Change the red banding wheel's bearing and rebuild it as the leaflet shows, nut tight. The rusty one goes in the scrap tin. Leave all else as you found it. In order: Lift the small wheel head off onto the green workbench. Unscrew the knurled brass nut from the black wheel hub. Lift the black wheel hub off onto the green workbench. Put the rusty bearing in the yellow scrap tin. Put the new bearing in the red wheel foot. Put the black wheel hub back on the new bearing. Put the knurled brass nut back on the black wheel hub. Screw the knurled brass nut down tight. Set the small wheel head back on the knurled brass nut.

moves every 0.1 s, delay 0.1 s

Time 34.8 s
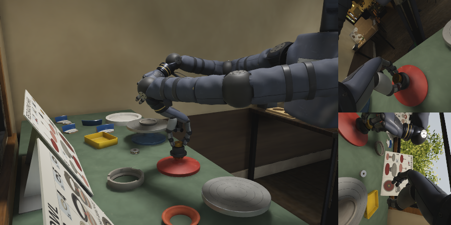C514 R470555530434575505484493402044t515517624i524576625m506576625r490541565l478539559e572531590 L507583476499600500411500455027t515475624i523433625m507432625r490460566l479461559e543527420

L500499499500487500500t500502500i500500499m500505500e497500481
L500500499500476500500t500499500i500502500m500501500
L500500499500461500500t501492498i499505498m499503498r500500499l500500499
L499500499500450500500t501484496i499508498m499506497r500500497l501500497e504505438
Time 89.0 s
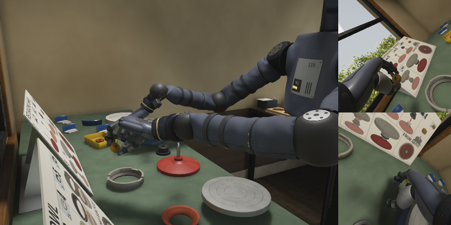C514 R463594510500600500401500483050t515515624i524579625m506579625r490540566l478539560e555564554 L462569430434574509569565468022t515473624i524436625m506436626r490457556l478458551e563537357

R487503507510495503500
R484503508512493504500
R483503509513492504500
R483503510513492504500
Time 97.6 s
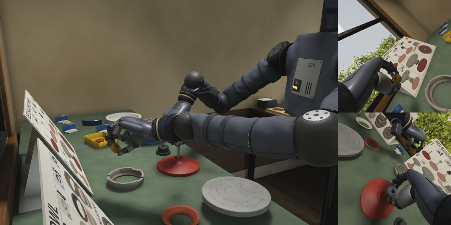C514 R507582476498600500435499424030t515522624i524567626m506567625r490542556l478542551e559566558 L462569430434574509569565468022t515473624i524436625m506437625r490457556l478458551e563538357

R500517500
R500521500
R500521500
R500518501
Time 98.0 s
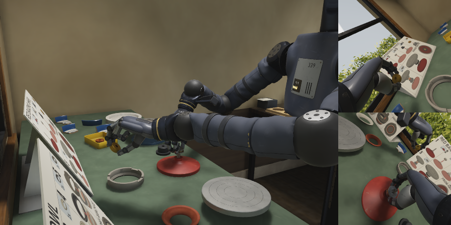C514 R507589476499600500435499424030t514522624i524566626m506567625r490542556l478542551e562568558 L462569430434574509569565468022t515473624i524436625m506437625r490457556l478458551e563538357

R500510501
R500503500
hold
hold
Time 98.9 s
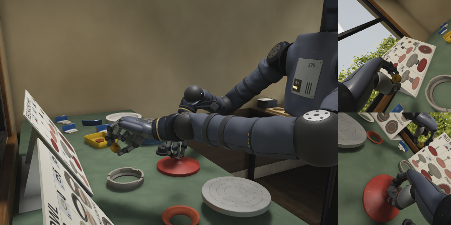C514 R507593476498600500435499424033t514520624i524568626m507568626r490542556l478542551e564569558 L462569430434574509569565468022t515473624i524436625m506436625r490457556l478458551e563538357

R500475500t500493500i500511500m500509500r500499502l500499501
R500464502t501491500i500513500m500512500r500497503l501497503
R498459505499502501500t501494500r500498506l500499504
R492464516499507503500i499504500r500499504l501498504
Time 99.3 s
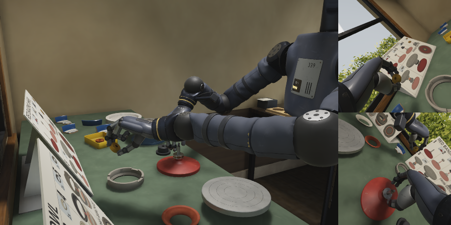C514 R507583476498600500435499424048t514514624i524578626m507577626r490541558l478541552e560566558 L462569430434574509569565468022t515473624i524436625m506436625r490457556l478458551e563538357

R486475529498511504500r500500503l501499506
R482492538499512503500r500500502
R482509541500511501500r500500502
R484520541500510498500i500500499r500500502
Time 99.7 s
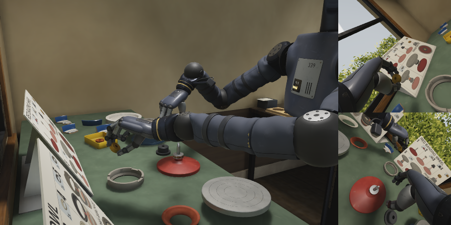C514 R501572487493600498425494434056t515511624i523582626m507582626r490540562l479539558e561562564 L462569430434574509569565468022t514473624i524436625m506436625r490457556l478458551e563538357

R486524540501509496500r500500502l500500501
R488524538501509496500r500500502
R490524533501510496500
R494522521501507498500r500500501
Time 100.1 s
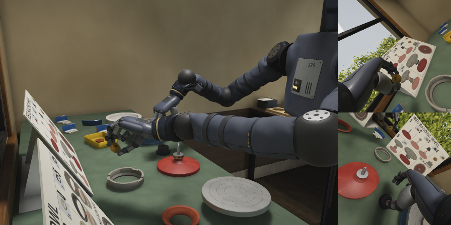C514 R495581504498600500416498445056t515511624i523582625m507582626r490540565l479539560e568561572 L462569430434574509569565468022t514473624i524436625m506436625r490457556l478458551e563538357

R497518509500503499500
R499511502500501500500
hold
hold
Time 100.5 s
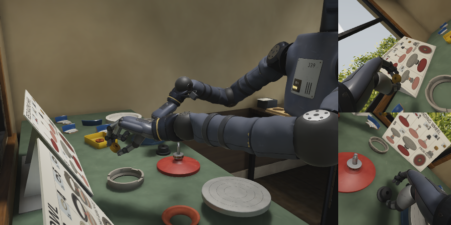C514 R493589510500600500413500451056t515511624i523582625m507582626r490540566l479539560e572562574 L462569430434574509569565468022t514473624i524436625m506436625r490457556l478458551e563538357

hold
hold
R500508500
R500517500
R501523500
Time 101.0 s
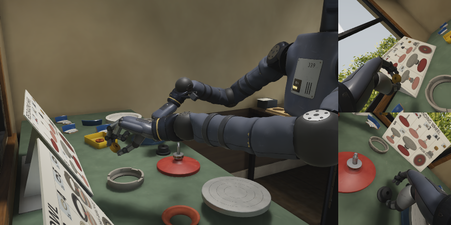C514 R493590510500600500413500451056t515511624i523582625m507582626r490540566l479539560e572562573 L462569430434574509569565468022t514473624i524436625m506436625r490457556l478458551e563538357

R501523500
R500518499
R500512500
R500506500
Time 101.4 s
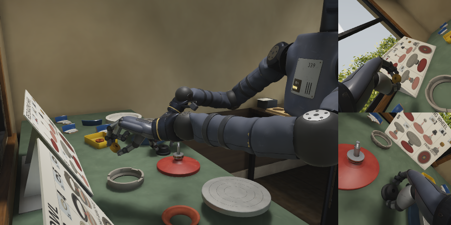C514 R493600510500600500413500451056t515511624i523582625m507582626r490540566l479539560e574565573 L462569430434574509569565468022t514473624i524436625m506436625r490457556l478458551e563538357

hold
hold
Rt500504500i500496500m500495499
Rt500505500i500495500
Rt500505500i500495500m500495500
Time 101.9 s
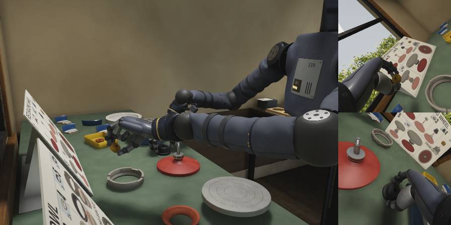C514 R493601510500600500413500451055t515512624i523581625m507581626r490540566l479539560e575566572 L462569430434574509569565468022t514473624i524436625m506436625r490457556l478458551e563538357

Rt500504500i500495500m500495500
Rt500504500i500496500
Rt500504500i500496500m500495500
Rt500504500i500496500m500495500
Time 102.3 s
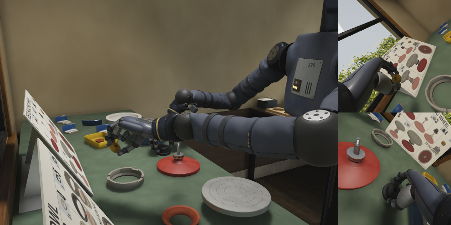C514 R493601510500600500413500451042t515517624i523575625m507575625r490540566l479539560e575565572 L462569430434574509569565468022t514473624i524436625m506436625r490457556l478458551e563538357

Rt500504500i500499500m500501500
Rt500507499i500498500m500497499l500500499
Rt501515497i499494499m499493498r500500498l500500498
R501498500t502522495i499490498m499489497r500500497l501500497
R500487500t502520495
R500474499t502521495i499488498m500488497r500500497l501501497
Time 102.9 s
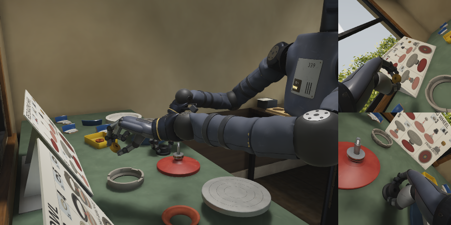C514 R493601510500600500413500451037t515521624i524573625m506573625r490540564l479539558e575565572 L462569430434574509569565468022t514473624i524436625m506436625r490457556l478458551e563538357

R501459494500497502500t501521495r500500497
R505452487501495503500m500488496l500500498
R508451478500492504500r500500497l500500498
R510455471500491504500
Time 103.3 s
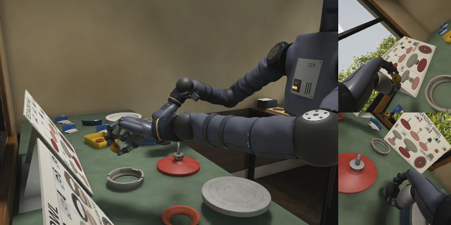C514 R494586507498600501415498448036t515521624i524572626m506572626r491540561l479540555e571562573 L461569430434574509569565468022t514473624i524436625m506436625r490457556l478458551e563538357

R513459468499490503500r500501497l500501498
R515462466499491502500
R518471461499490500500
R519484458500489498500r499501499l500501499
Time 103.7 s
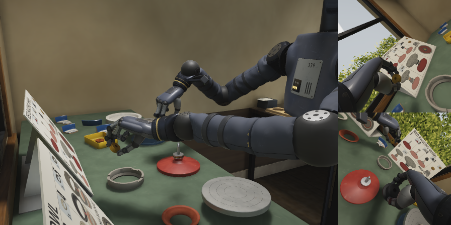C514 R499569494493600499423494436036t515521624i524572625m506572625r491540558l479540553e562559568 L461569430434574509569565468022t514473624i524436625m506436625r490457556l478458551e563538357

R518504461501489495500
R514521470502491494500
R509527483501495496500r500501499l500501499
R504522493500498498500
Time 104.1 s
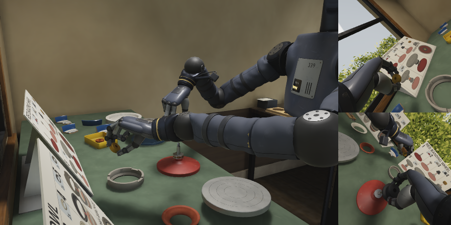C514 R506569478499600500433499425036t515521624i524572625m506572625r490541557l478541552e555561558 L461569430434574509569565468022t514473624i524436625m506436625r490457556l478458551e563538357

R501512499
hold
hold
hold
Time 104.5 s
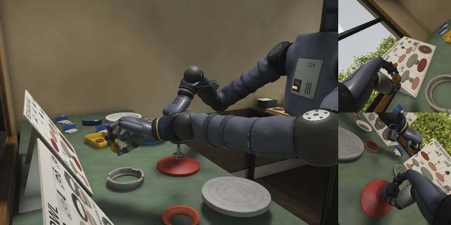C514 R507576476501600500435501424036t515521624i524572626m506572625r490542556l478542551e557563557 L462569430434574509569565468022t514473624i524436625m506436625r490457556l478458551e563538357

hold
hold
R501498500
R501498500
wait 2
R500500500
R500503500
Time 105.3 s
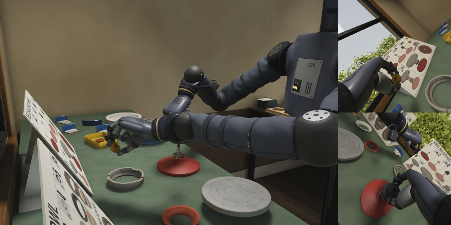C514 R507576476500600500435500424036t515521624i524572626m506572625r490542556l478542551e557563558 L461569430434574509569565468022t514473624i524436625m506436625r490457556l478458551e563538357

R501506500
R501508500
R500508500
R500509500
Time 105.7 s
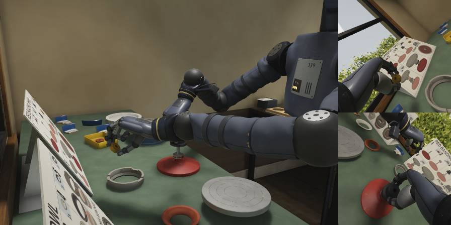C514 R507579476500600500435500424036t515521624i524572626m506572625r490542556l478542551e558564558 L461569430434574509569565468022t514473624i524436625m506436625r490457556l478458551e563538357

R500512500
R501515500t500522494r500501500
R501515500
R501512500
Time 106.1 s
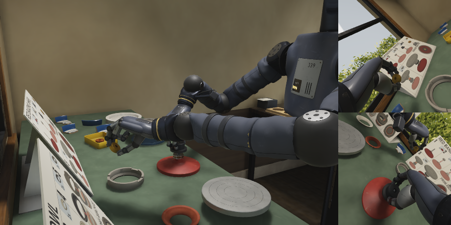C514 R507585476501600500435500424036t515521624i524572626m506572625r490542556l478542551e560566558 L462569430434574509569565468022t514473624i524436625m506436625r490457556l478458551e563538357

R501507500
hold
hold
R500500500t501516496i499492498m500492497 L505500506501499499500
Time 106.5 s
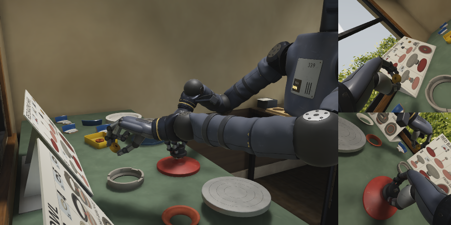C514 R507588476500600500435500424036t514521624i524572625m506572625r490543556l478542551e562567559 L462569430434574509569565468022t514473624i524436625m506436625r490457556l478458551e563538357

R500499500t500506499i500497499m500497499 L511500513503498498500
R500497500t500499500i500501500m500501500 L516498519507497496500
R500493500t500498500i500502500m500502500 L519496522510495494500
R500483500t500497500i500503500m500503500 L522494524512494491500
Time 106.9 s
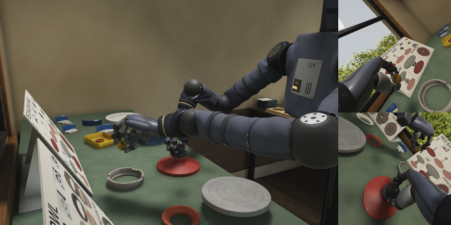C514 R507588476500600500435500424039t514519624i524573625m506573625r490543556l478542551e562567558 L466569436437576512573564475022t514473624i524436625m506436625r490457556l478458551e562539359

R500474502500499501500t500497500i500504500m500504500 L524492525512492488500
R496468508500496506500t500494500i500507500m500506500r500499502l501498502 L524494525510490486500e488497515
R490466517501494511500t501496500r500498506l500499503 L523496525507488485500
R486472524501492515500r500499505l501498506 L523498525504487484500
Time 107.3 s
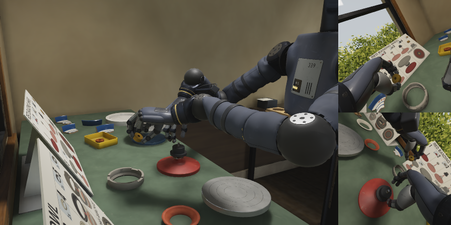C514 R506576478494600500438496422049t514514624i524578625m506579625r490542557l479541552e559564559 L477567447449584518585552496022t514473624i524436625m506436625r490457556l478458551e559540363

R484482528502490518500r500499503l500499503 L524500525503486484500
R483488530502489520500r500500502l501498503 L524502525501485485500
R481489531502489520500r500500502l500499503 L523503525500484486500e483499540
R481490532503489519500r500500502 L522503525499484486500
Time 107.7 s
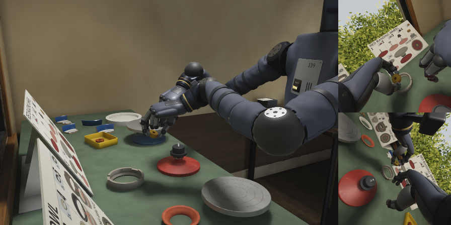C514 R497568490467594500453483413053t515513624i524581625m506580625r490541562l479539557e563558570 L488568457466593512593532517022t514473624i524436625m506436625r490457556l478458551e552541376

R480490534504489519500r500500502 L522504524499484486500
R478490536505490519500r500500502l500500501 L523505524498484486500t503482495m500505499
R476489538506490519500 L523506524498484486500e492496545
R475488539508491515500r500500502 L521508523497485488500e492487539
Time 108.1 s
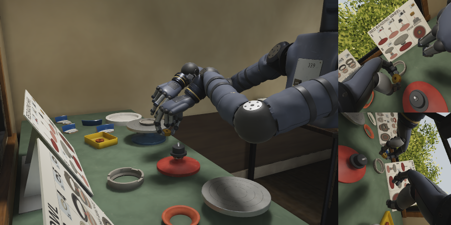C514 R487563505442582498473479406053t515513624i524581625m506580625r490541565l478539559e572551582 L498570468484599505591513539022t514473624i524436625m506436626r490457556l478458551e547541395

R473488540510493511500r500499501 L518510519497486490500e493483533
R473487538510495505500 L514513514498489492500e496487525
R475486535508497500500 L510515510499492494500e498491518
R481488527505499499500 L505514505500496496500e499495509
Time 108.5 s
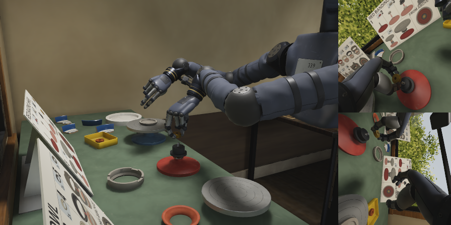C514 R475557523432574502484489402053t515513624i524581625m506580625r490540566l478539559e574544587 L506575475497600500583502555022t515473624i524436625m506436626r490457556l478458551e544536409

R487492519503500499500 L502512502e500499502
R494495510 L500507500500500500500e500499500
hold
hold
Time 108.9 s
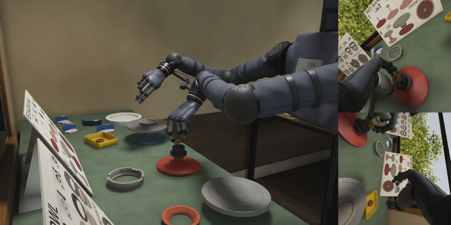C514 R470554530433574505485493401053t515513624i524581625m506580625r490540566l478539559e571542586 L507580476500600500582500557022t515473624i524436625m506436626r490457556l478458551e544534412

L501499500
hold
hold
R500500499
R500501499
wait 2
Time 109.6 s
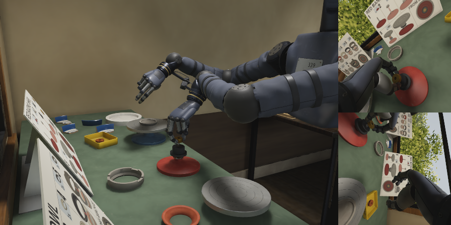C514 R470554529433574505485493401053t515513624i524581625m506580625r490540566l478539559e571542586 L507579476500600500582500557022t515473624i524436625m506436626r490457556l478458551e544534412

hold
L500501500497500497500
L499502500495500496500e498491509
L499503500496500497500
L500504500e499494502
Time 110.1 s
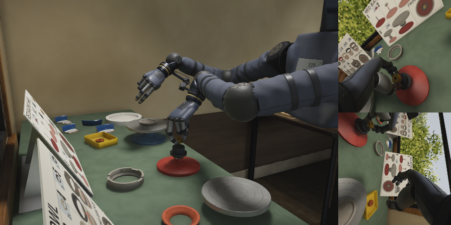C514 R470554529433574505485493401053t515513624i524581625m506580625r490540566l478539559e571542586 L507580476503600496582500557022t515473624i524436625m506436626r490457556l478458551e544533414

L501506500e500498500
L500505500
L500503499
L500501500
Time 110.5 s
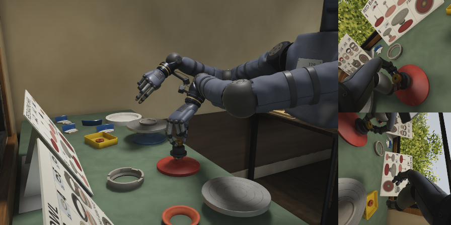C514 R470554529433574505485493401053t515513624i524581625m506580625r490540566l478539559e571542586 L507582476504600495582500557022t515473624i524436625m506436626r490457556l478458551e544532414

hold
hold
L500501500503521502500
L501501500506543503500e498494450
L501500499505551501500
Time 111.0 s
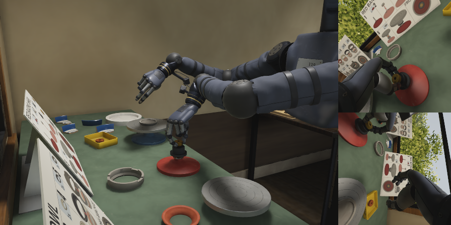C514 R470554530433574505485493401053t515513624i524581625m506580625r490540566l478539559e571542586 L507582476502600496588500548022t514473624i524437625m506436626r490457556l478458551e543532411

L501501499502552500500e503490451
L501501500501552500500
L501501500501552500500
L501501500501549499500e506490471
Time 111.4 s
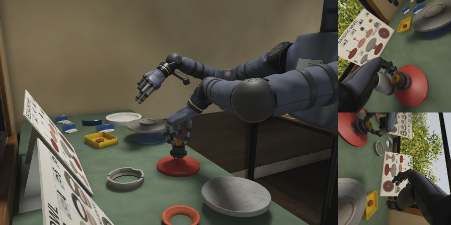C514 R470554529433574505485493401053t515513624i524581625m506580625r490540566l478539559e570542586 L507582476500600499596500474022t516473624i524436625m506436626r490457556l478458551e544528390

L501501500500545499500e503483482
L501501500500541500500
L501500500501538500500
L500500500501537499500
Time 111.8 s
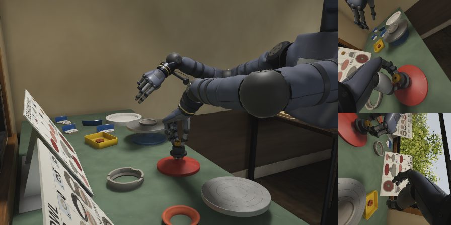C514 R470554529433574505485493401053t515513624i524581625m506580625r490540566l478539559e571542586 L507582476500600498559499419021t515473624i524436625m506436626r490457556l478458551e546522381

L500501500501537499500
L501501500501537500500e498511512
L501500500500539500500t500483495i498511497m500506497
L500501500500544500500
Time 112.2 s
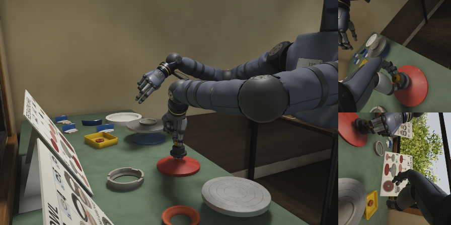C514 R470554529433574505485493401053t515513624i524581625m506580625r490540566l478539559e571542586 L507582476500600500508500400022t516473624i524436625m506436626r490457556l478458551e546526384

L500501500500549500500e493506543
L500500500500552500500
L500500500499552500500
L500501500499550500500
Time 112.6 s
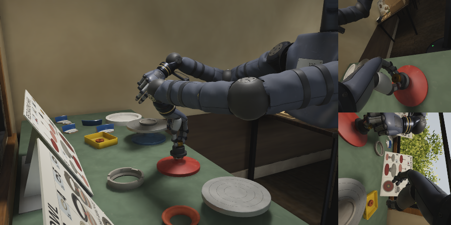C514 R470554529433574505484493401053t515513624i524581625m506580625r490540566l478539559e571542586 L507582476500600500442500419022t515472624i524436625m506436625r490457556l478458551e543529401

L500501500499547500500
L500500500499531500500
L500500500499513501500
hold
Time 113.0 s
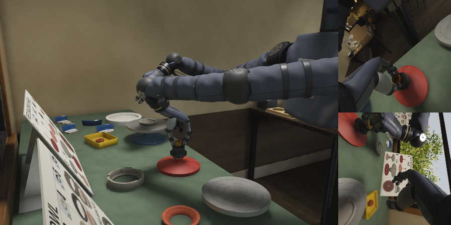C514 R470554530433574505484493401053t515513624i524581625m506580625r490540566l478539559e570542586 L507583476501600500405501468022t515473624i524436625m506436625r490457556l478458551e545526428

hold
L500500500499498501500t500485496i498509498m500504499
L500500500499496500500t500494499i499504499m500502500
L500500499500490500500t500501500i500499500m500499500
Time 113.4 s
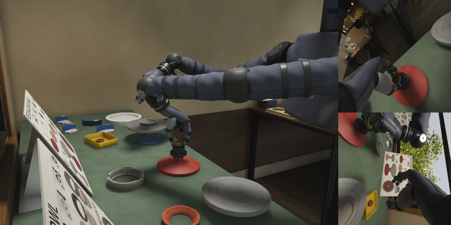C514 R470554529433574505485493401053t515513624i524581625m506580625r490540566l478539559e570542586 L507583476500600500405500470022t515473624i524436625m506436625r490457556l478458551e545526428

L500500500500481500500t501502500i500498500m500498500e494502469
L499501499500468501500t501503500i500497500m500497500
L499500499500456501500t501503500i500496500m500496500
L500499499501450500500t501504500i500495500m500494500r500501504l500501503e502507433
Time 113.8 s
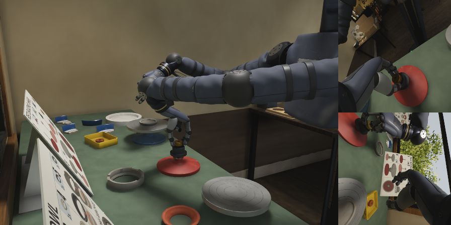C514 R470554530433574505485493401053t515513624i524581625m506580625r490540566l478539559e571542586 L507583476500600499417499445027t515476624i523433626m506434625r490457556l478458551e543527416

L501499499501448500500t500503500
L500500499501449500500t500501500i500497500r500502507l501502506e507496448
L500499500501451501500e506483458
L500499500501457501500r500499503l500500503e504475470
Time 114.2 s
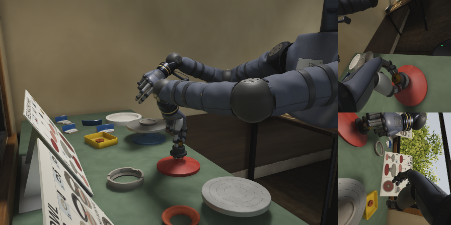C514 R470554529433574505485493401053t515513624i524581625m506580625r490540566l478539559e571542586 L507583476500600498477499403036t515479624i524429626m506428626r490458560l478460554e544528391

L501499500502463501500r500500502l500500502
L500500500501467500500r500500502l500500502
L500500500501467500500l501501502e501488495
L501500500500466500500e502509496
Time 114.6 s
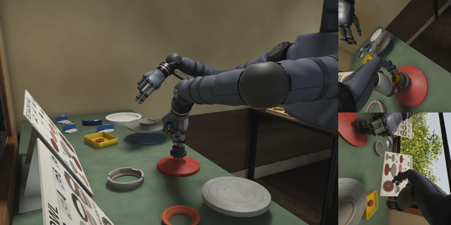C514 R470554529433574505485493401053t515513624i524581625m506580625r490540566l478539559e570542586 L507583476500600499534499406036t515479624i524428626m506428626r490459564l478460558e545518382

L501500501500465500500r500501501e503529499
L499500500500460500500e502534507
L499500500500453500500
L500499501500449500500
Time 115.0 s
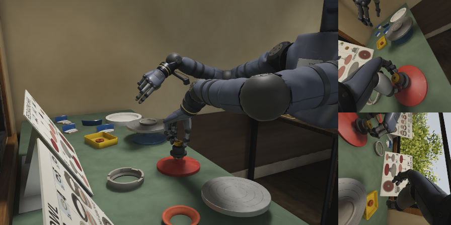C514 R470554529433574505485493401053t515513624i524581625m506580625r490540566l478539559e571542586 L507583476500600500577500436036t515479624i524428626m506428626r490460566l479461559e546526382

L500499501499449501500
L500500500499449500500e493503544
L500501500499448500500
L499500500499448500500e499506549
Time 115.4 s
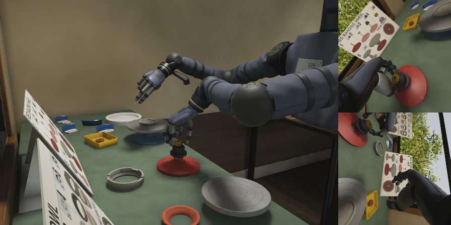C514 R470554529433574505484493401053t515513624i524581625m506580625r490540566l478539559e571542586 L507582476500600501600500506036t515479624i524428626m506428626r490460566l479461559e544531397

L501500500499450500500e500499548
L502499500499466500500e500493532
L501500500498486499500
L500500499499497499500
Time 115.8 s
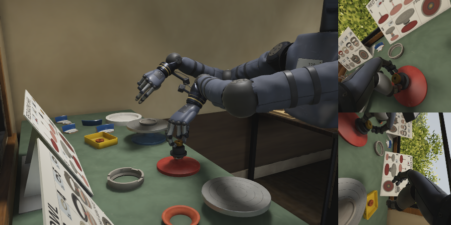C514 R470554530433574505484493401053t515513624i524581625m506580625r490540566l478539559e571542586 L507582477499600501575500566036t515479624i524428626m506428626r490460566l479461559e543531414

hold
L501500499t500497500i500503500m500503500
Lt500495500i500506500m500505500
Lt500495500m500505500
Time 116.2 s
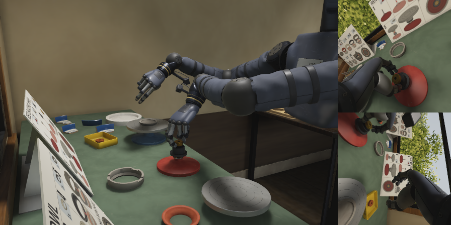C514 R470554529433574505485493401053t515513624i524581625m506580625r490540566l478539559e571542586 L507582476500600500573500568035t515478624i524428626m506428626r490460566l479461559e543531415

L500500500500501500500t500495500i500506500m500506500
Lt500496500i500506500m500506500
L500500499500502500500t499500500i500501500m500501500
L501500500500503500500t500494498i500503498m500502498r500500499
